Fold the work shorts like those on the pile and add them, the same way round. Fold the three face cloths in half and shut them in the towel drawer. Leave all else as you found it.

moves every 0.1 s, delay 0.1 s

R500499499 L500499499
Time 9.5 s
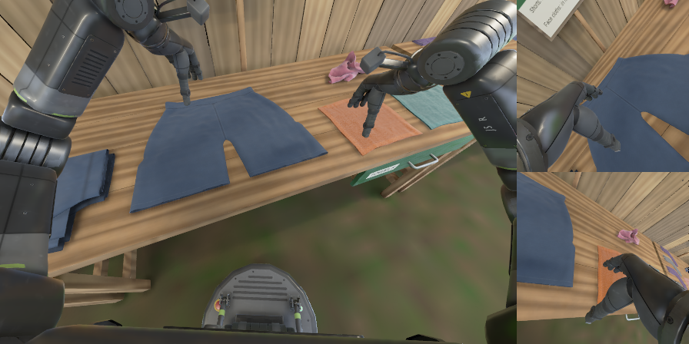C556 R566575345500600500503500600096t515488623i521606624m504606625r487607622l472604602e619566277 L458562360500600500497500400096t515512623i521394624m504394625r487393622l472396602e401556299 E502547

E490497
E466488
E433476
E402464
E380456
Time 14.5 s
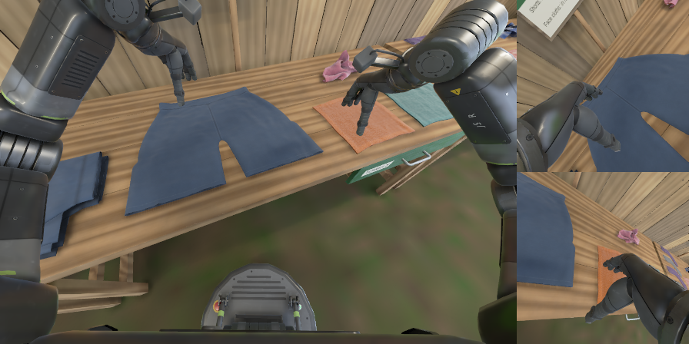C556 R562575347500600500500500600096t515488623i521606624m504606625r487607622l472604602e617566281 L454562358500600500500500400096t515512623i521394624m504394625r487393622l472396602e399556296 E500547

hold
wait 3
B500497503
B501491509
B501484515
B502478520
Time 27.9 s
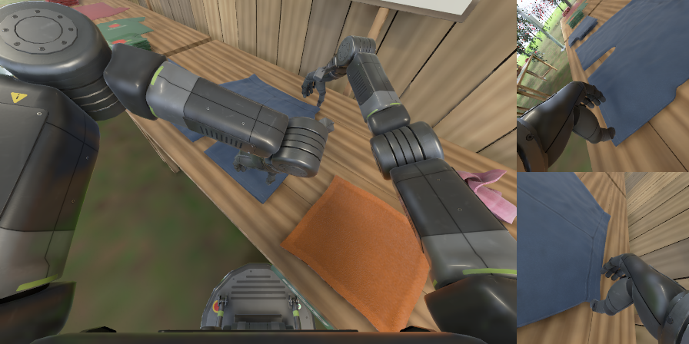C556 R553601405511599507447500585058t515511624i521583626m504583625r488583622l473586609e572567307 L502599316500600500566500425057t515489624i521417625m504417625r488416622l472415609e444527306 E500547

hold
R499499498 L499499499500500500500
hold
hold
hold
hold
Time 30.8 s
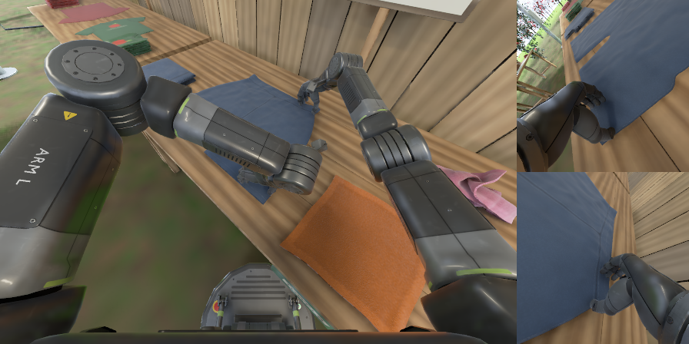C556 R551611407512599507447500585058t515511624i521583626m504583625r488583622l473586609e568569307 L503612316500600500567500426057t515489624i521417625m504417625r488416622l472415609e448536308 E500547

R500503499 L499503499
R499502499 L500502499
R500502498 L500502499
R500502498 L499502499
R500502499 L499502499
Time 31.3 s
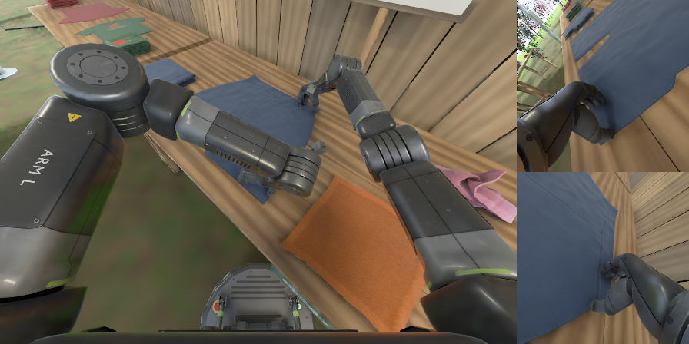C556 R551613407512599507447500585058t515511624i521583626m504583625r488583622l473586609e568569307 L503613316500600500567501426057t515489624i521417625m504417625r488416622l472415609e448537309 E500547

R500503499
hold
R500503498
Li500499500
hold
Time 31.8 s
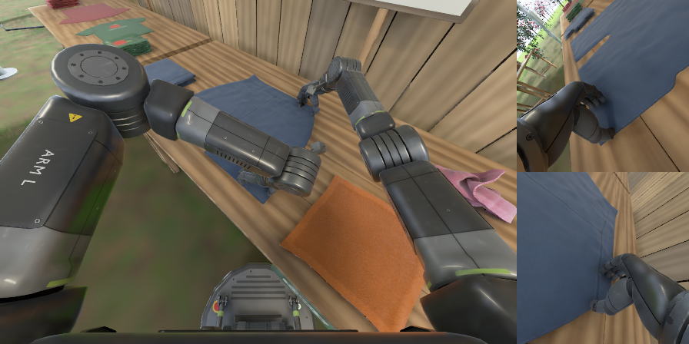C556 R551613408511599508447499585058t515510624i521583626m504583625r488583622l473586609e567569308 L503613316499600501567501426057t515489624i521417625m504417625r488416622l472415609e448537309 E500547

hold
Rt500506500i500495500m500495500r500495500l500494500 Lt500494500i500505500m500505500r500505500l500506500
R500503499 L499502500
Rm500495500r500495500l500495500 Lr500505500l500506500
R500503499t500505500i500495500m500495500r500495500l500495500 L499502500t500496500i500505500m500505500r500505500l500506500
R500503499i500495500m500495500r500495500l500495500 L499502500t500496500i500505500r500505500l500506500
R500503500t499504500m500495500r500495500l500495500 L499502500t500496500i500505500m500504500r500505500l500506500
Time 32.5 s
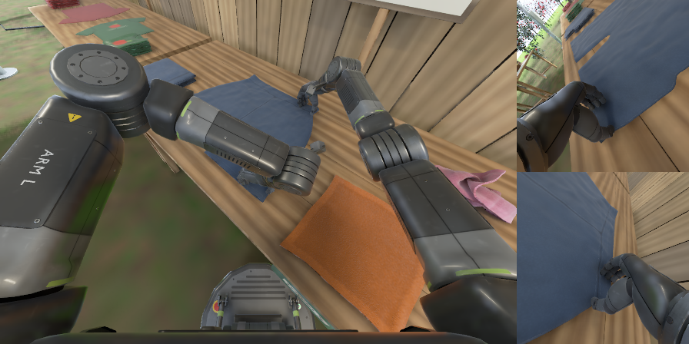C556 R551613408511599508447499585048t516516624i521580625m504576625r488576622l473577609e566568308 L502613317499600501567501426047t515484624i521421625m504421625r488423622l472424609e448537309 E500547

Rt499504500i500495500m500495500r500495500l500495500 L499501500t500496500i500505500m500505500r500505500l500505500
R500503499t499505500i500495500m500495500r500495500l500495500 L499502500t500496500i500505500r500505500l500505500
R500503499i500495500m500495500r500495500l500495500 L499502500t500496500i500505500m500504500r500505500l500505500
Rt499505500i501495500m500495500r500495500l500495500 L498502500t500496500i500505500m500504500r500505500l500505500
R501503499t499505500i501494500m500495500r500495500l500495500 Lt500496500i500505500m500504500r500505500l500505500
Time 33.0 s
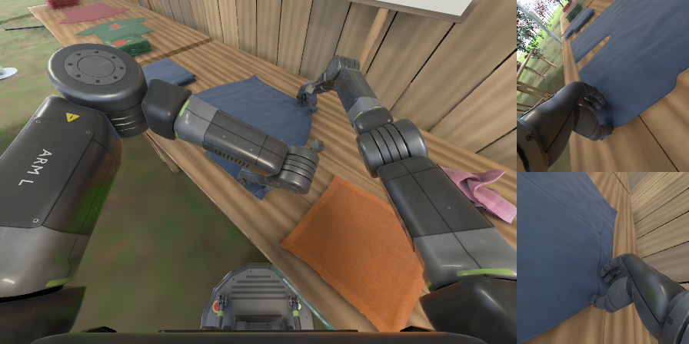C556 R550613409511599508447499585040t516519625i520576626m504570626r488569622l473570609e565566309 L502613317500600501567501426039t515480624i521426625m504426625r488430622l472431609e448537309 E500547

R501503499t499506500m500494500r500495500l500495500 Lt500496500i500506500m500504500r500505500l500505500
R500503499t499507500i500494500m500494500r500495500l500495500 L499502499t500495500i500506500m500505500r500505500l500505500
Rt500507500i500494500m500494500r500495500l500495500 L499502500t500495500i500506500r500505500l500505500
R500503498t500507500i500494500m500494500r500495500l500495500 L499502500t500495500i500507499m500505500r500505500l501505500
R500504499t500508499i500493499m500494499r500495500l500495500 L499502499t500495500i500507499m500505500r500505500l501505500
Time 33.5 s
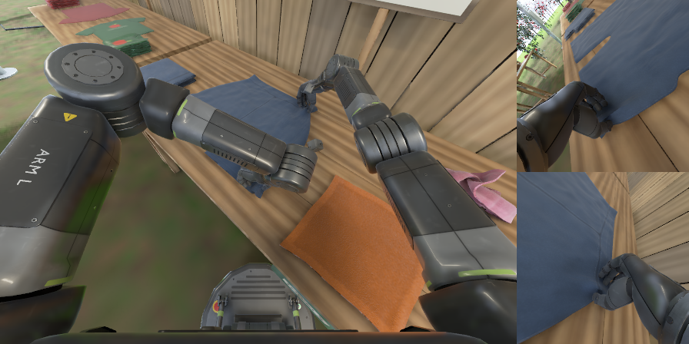C556 R550613409511599508447499585026t515525625i521571626m504561626r488561622l472562609e562563309 L501613318500600501567501426027t515473624i521430626m504432625r488439622l472440609e447537309 E500547

R500503499t499508499i500493499m500494499r500495500l500495500 L499502499t500495500i500507499r500505500l500505500
Rt499508499i500493499m500494499r500494500l500495500 L499502499t500495500m500505500r500505500l500505500
R500503498m500495500r500494500l500495500 L499502500t500495500i499505500m500505500r500505500l500505500
Rt499507499i500495500m500495500r500494500l500495500 L499502500t500494500i499505500r500506500l500505500
Rt499507499i500495500m500495500r500494500l500495500 Lt500494500i499505500m500505500r500506500l500505500
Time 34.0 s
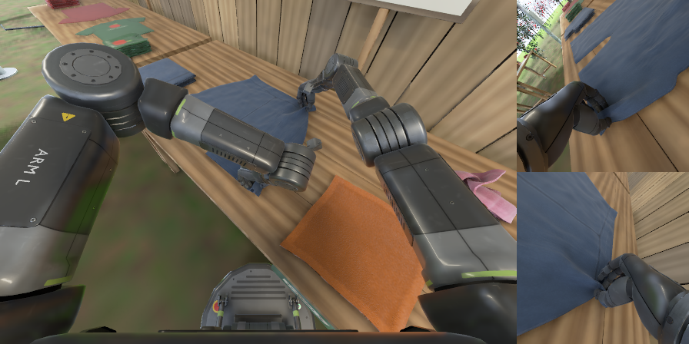C556 R549613410512599508447500585013t516532625i521565625m504553625r488553622l472555609e559559310 L501613319500600501567501426015t515468625i522436625m504438625r488445622l472447609e446537309 E500547

R501503497i500495500m500495500l501496500 Lt500494500i500506500m500505500r500506500
Rt499502500i500494500m500495500 L499502498t500493499i500507499m500505500
Ri500493499 Lt500492499i500507499m500505500
Ri500492499l500499500 Lt500491499i500507499m500505500
Rt500512497i500494498m500495498 Lt500496499i500507500m500506500
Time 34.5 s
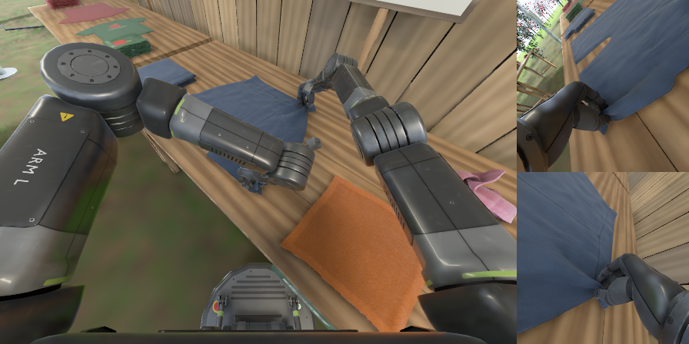C556 R549613410512599508447499585008t515532625i521561626m504549627r488547622l473549609e559558310 L501613319500600501567501426005t515463625i521442626m504444626r487452622l472452609e446537309 E500547

Rt502528490i499487495m501492495 Li500507499m500501499
Rt504541480i499480491m502488493 Lt501487496i499506498m500504498r500500499l500499500
Rt505542477i499479490m502487492 Lt503471489i498513494m500507496
Ri498480491 Lt505458479i498519490m501512494
Lt506456476i498523489m501513494
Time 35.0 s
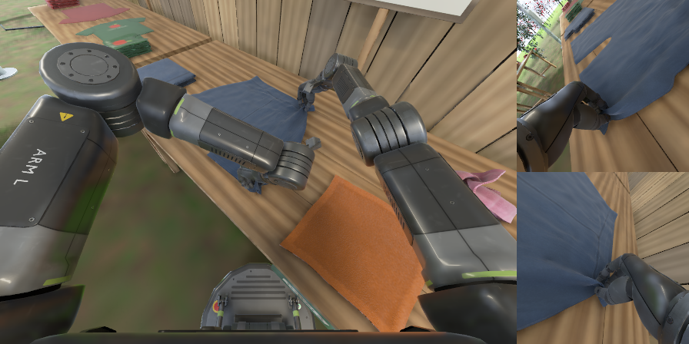C556 R549613410512599508447500585000t517538624i522556625m502549627r488547622l472549609e559558310 L501613319500600501567500426000t515461625i521445626m504445626r488453621l472451609e446537309 E500547

hold
R500500499500500499500e503505498 L498497500
R500496500501501498500 L497490501
R499492500501501498500 L496482503499501500500
R498488500501502497500 L495476504
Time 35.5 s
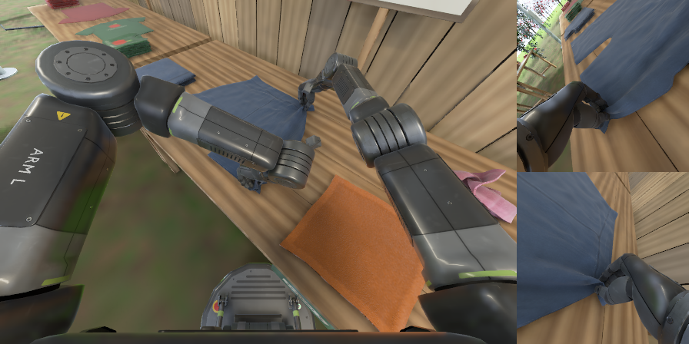C556 R549613410513599508447500585000t517539624i518557625m503550627r488547622l472549609e560560310 L500611319500600500567500426000t515458625i522444626m505445626r487453621l472451609e445536308 E500547

R496484500502502497500 L493474504500502500500
R495483500502502497500 L492474505500503500500t506459476
R496486500502502497500 L491475507500503500500
R496486501502502497500 L491477509500503500500e484486495
R495487502 L490478510500503500500e485486493
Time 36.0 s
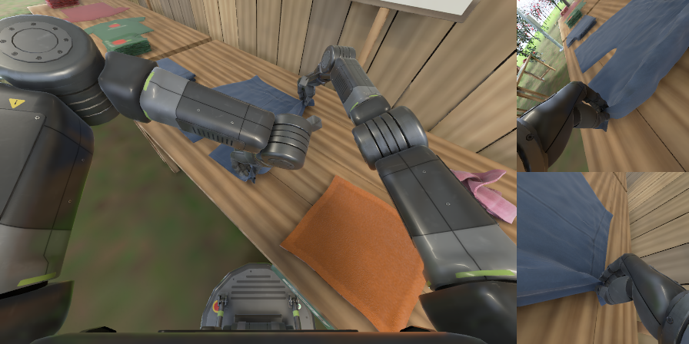C556 R548607411518598510449501586000t517539624i518557625m503550627r488547622l472549609e561560309 L497600322500600499564500423000t515458625i522444626m505445626r487453621l472451609e439529306 E500547

R495487502501502498500 L489478511500503500500
R495488500501502497500 L489480510500503500500
R496490499501502497500 L490483509
R496492499501501498500 L492486508500502500500
R497493500502501499500e491491500 L494489506
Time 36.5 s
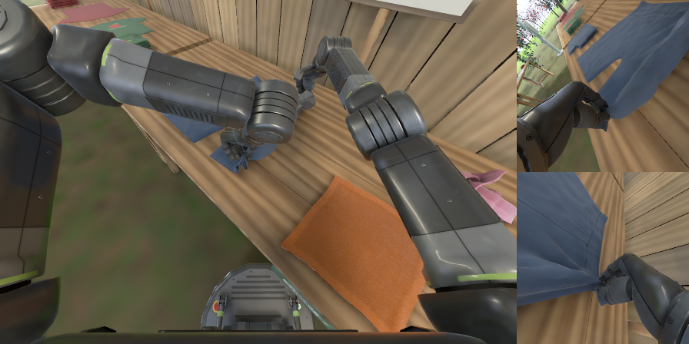C556 R546601413522597511452501588000t517539624i518557625m503550627r488547622l472549609e555553310 L493590327500600499561499420000t515458625i522444626m505445626r488453621l472451609e432524304 E500547

L496494503
hold
R500499496 L500499499
hold
R500498497
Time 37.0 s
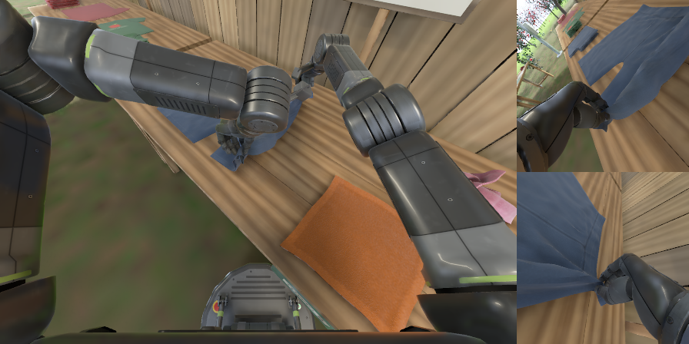C556 R545600414523596512453500588000t517539624i518557625m503550627r488547622l472549609e553551310 L491588329500600499560499420000t515458625i522444626m505445626r487453621l472451609e429523303 E500547

hold
hold
hold
L500500499
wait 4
B502504498
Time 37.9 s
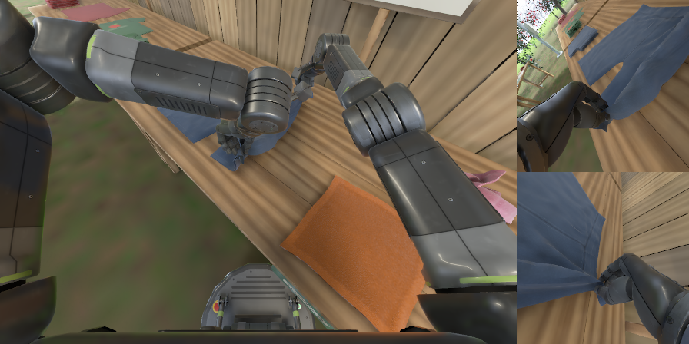C556 R545600414523596512453500588000t517539624i518557625m503550627r488547622l472549609e552550310 L491588329500600499560499420000t515458625i522444626m505445626r487453621l472451609e429523303 E500547

B505511495
L499499499 B508520491
B511528487
B514535484
B518541481
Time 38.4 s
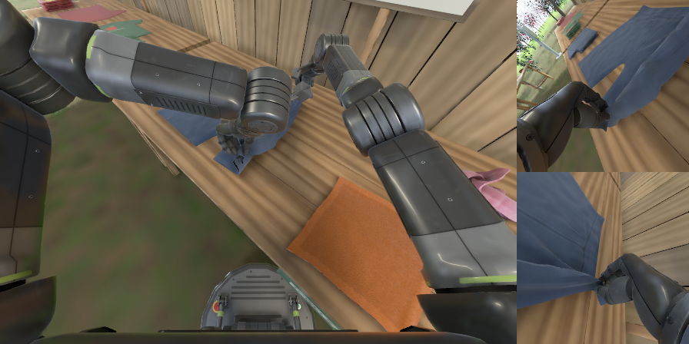C556 R545600414523597512453500588000t517539624i518557625m503550627r488547622l472549609e551551310 L490588329500600499560500420000t515458625i522444626m505445626r488453621l472451609e428523303 E500547

B520547478
B522552476
B524556474
B526560472
B527562470
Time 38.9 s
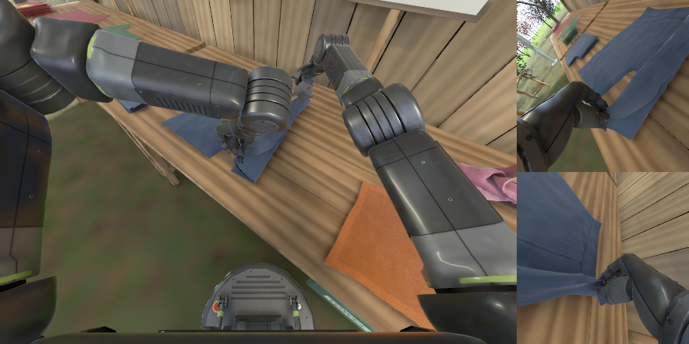C556 R545600414523597512453500588000t517539624i518557625m503550627r488547622l472549609e552551310 L491588329500600499560500420000t515458625i522444626m505445626r488453621l472451609e429523303 E500547

B528564470
B528565470
B528564470
B527561471
B526559472
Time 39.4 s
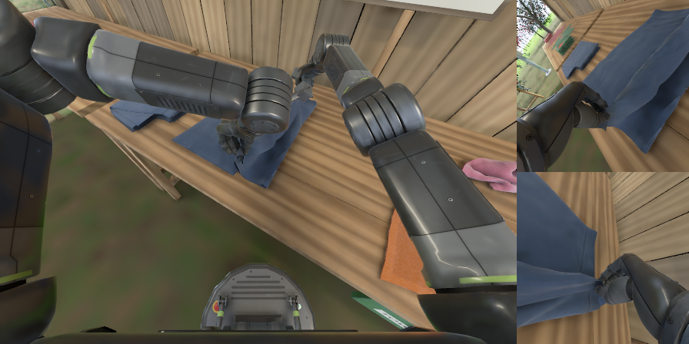C556 R545600414523596512453500588000t517539624i518557625m503550627r488547622l472549609e553551310 L491588329500600499560499420000t515458625i522444626m505445626r488453621l472451609e430523303 E500547

B524556474
B522551476
B520546478
B517540481
B514534484
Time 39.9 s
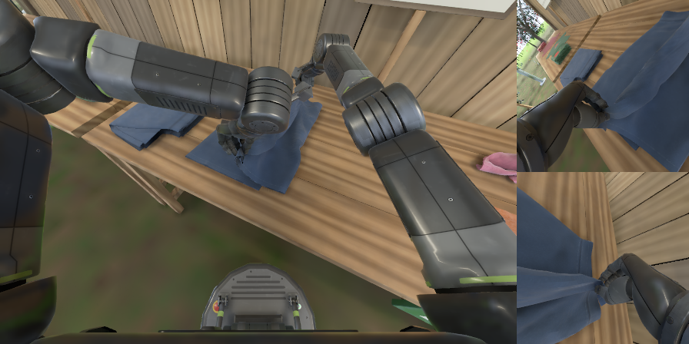C556 R546600414523596512453500588000t517539624i518557625m503550627r488547622l472549609e552550310 L491588329500600499560499420000t515458625i522444626m505445626r487453621l472451609e429523304 E500547

B511527488
B507518491
B504510495
hold
hold
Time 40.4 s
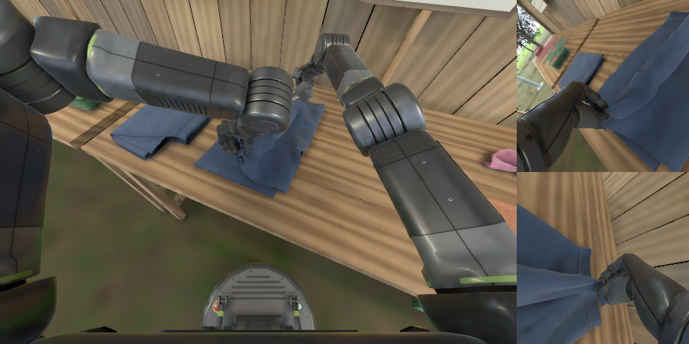C556 R546600414523596512453500588000t517539624i518557625m503550627r488547622l472549609e553550309 L492588329500600499560499420000t515458625i522444626m505445626r488453621l472451609e431523303 E500547

hold
hold
hold
hold
hold
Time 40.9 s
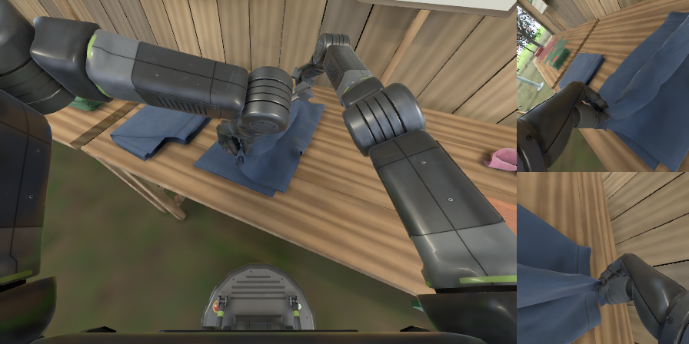C556 R545600414523596512453500588000t517539624i518557625m503550627r488547622l472549609e552550310 L491588329500600499560499420000t515458625i522444626m505445626r488453621l472451609e430523303 E500547

hold
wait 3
Re496496500
L500499498 B501501500
R500498496
L500499498
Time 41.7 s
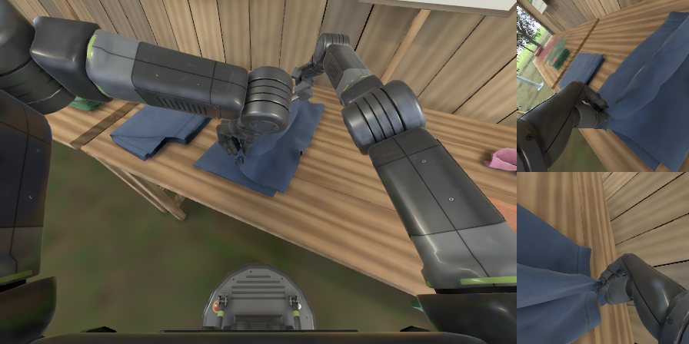C556 R545600414523596513453500588000t517539624i518557625m503550627r488547622l472549609e551549310 L491588329500600499560499420000t515458625i522444626m505445626r488453621l472451609e429523303 E500547

hold
hold
hold
hold
hold
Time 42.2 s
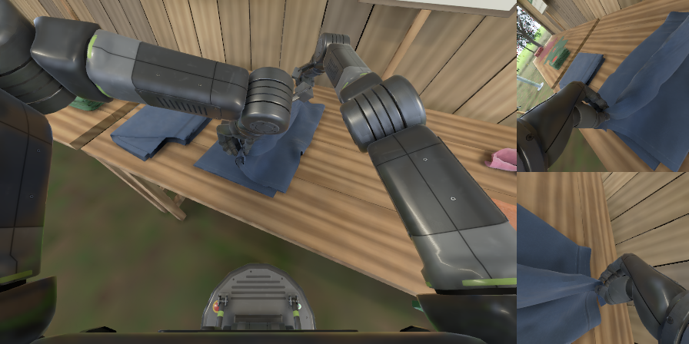C556 R545600413523596512453500588000t517539624i518557625m503550627r488547622l472549609e550548310 L491588329500600499560499420000t515458625i522444626m505445626r488453621l472451609e430523303 E500547

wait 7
R500496499501501499500e522522501 L494500501500499500500
R499497495502502497500e543535501 L488502503500497500500
R497503489501501496500e544533499 L485503504501496500500
R497505488501502497500e527519498 L485504504501496500500
R499498493502502497500e512508498 L483503504501496500500
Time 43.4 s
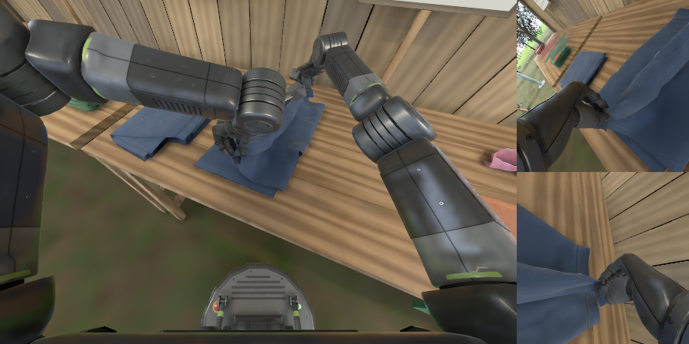C556 R545600412527595514454500589000t517539624i518557625m503550627r488547622l472549609e564559309 L487589330500600500563500422000t515458625i522444626m505445626r488453621l472451609e426524302 E500547

R498497494501502497500e506505499 L483503503500496500500
R499497496501502497500e502503500 L489502502500497500500
R500498497e500501500
Re498499500
L500498499
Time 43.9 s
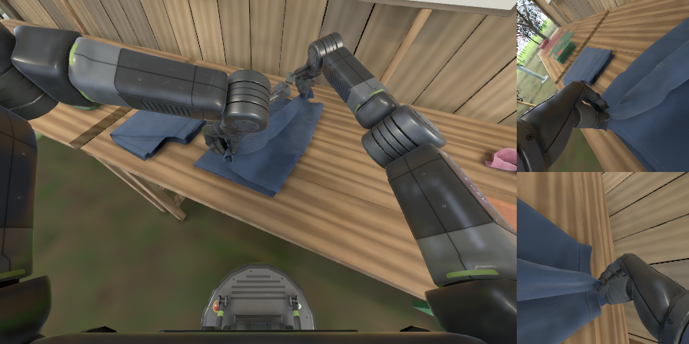C556 R545599411531594515457500590000t517539624i518557625m503550627r488547622l472549609e567560309 L482590332500600500566500425000t515458625i522444626m505445626r488453621l472451609e423524302 E500547

hold
hold
L499499498
R500499497 L500499497 B501501500
R501498496 L501499496 B502502499
R502499496 L502499496 B503503499
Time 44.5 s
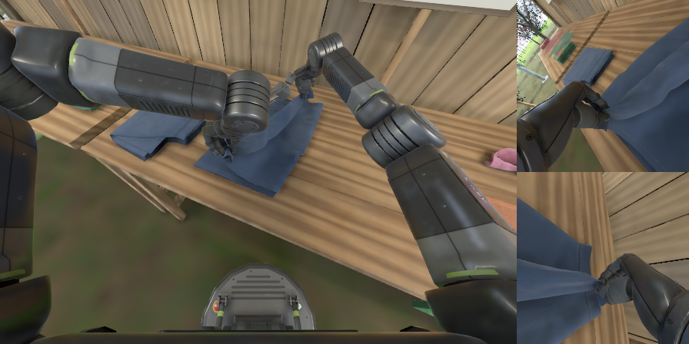C556 R545599411531594515457500590000t517539624i518557625m503550627r488547622l472549609e567560309 L482590331500600500566500425000t515458625i522444626m505445626r488453621l472451609e423524302 E500547

R502499495500499500500 L502499495 B504503499
R502499494 L503499494 B505504499
R503499493 L504499493 B506505498
R503499492 L505499492500499500500 B506506498
R504498492 L505498491 B507506498
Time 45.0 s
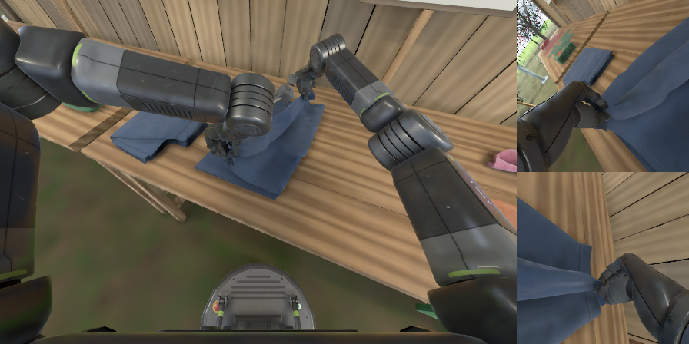C556 R546599409531594515456500590000t517539624i518557625m503550627r488547622l472549609e571562308 L483590329500600500566500425000t515458625i522444626m505445626r487453621l472451609e424524302 E500547

R504498491 L505498490 B508507498
R505498491500499500500 L506498490 B508508498
R505499490 L506500489 B509508497
R505498489 L506499488500499500500 B510509497
R506499489 L507499488 B510509497
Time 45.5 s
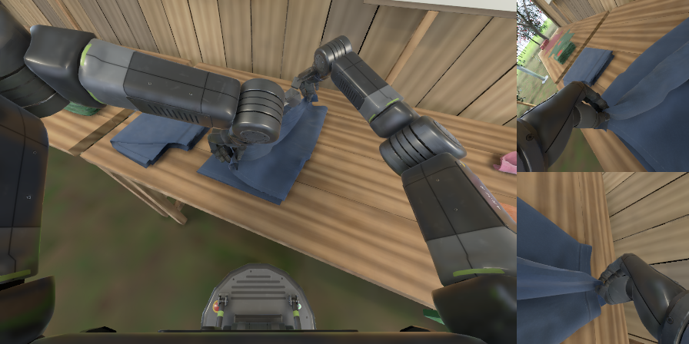C556 R548599405531594515455500589000t517539624i518557625m503550627r488547622l472549609e578564306 L486590325500600500567500426000t515458625i522444626m505445626r487453621l472451609e427524303 E500547

R506499489500499500500 L508499487 B510510497
R506498488 L508499486 B511510497
R506498487 L508499486500499500500 B512510497
R506499487 L508499486 B512511497
R507499488500499500500 L509499486 B512511496
